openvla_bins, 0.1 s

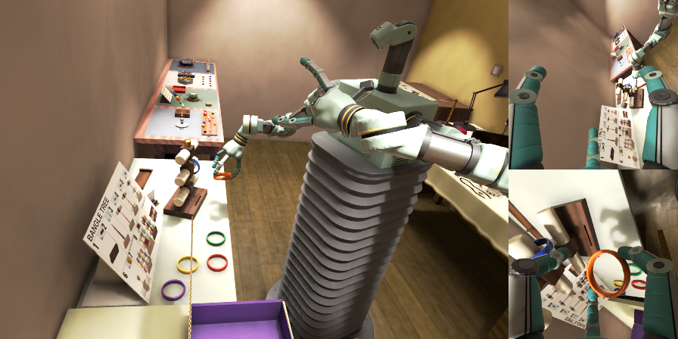R -145 10 1399, -54 81 22, 57 55 -61, 81, tips 0 -48 147, 43 24 146, -43 24 146. L 114 -165 761, -48 -42 77, 77 22 60, 142, tips 0 82 147, 71 -41 147, -71 -41 147. Base. Camera 890, 11 -86 -49

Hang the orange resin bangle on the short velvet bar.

124 114 139 113 140 129 120 128 128 128 128 128 128 129 128 128 128 128 128 128 128 128 255 128 128 128 128 128 128 128 128 128 128 128 128
